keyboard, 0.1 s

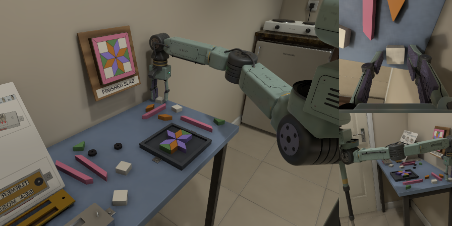R -34 456 989, 0 100 0, -89 0 46, 47. Base. Camera 486, 1 48 88, 100 -2 0

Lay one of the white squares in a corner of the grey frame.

> x20
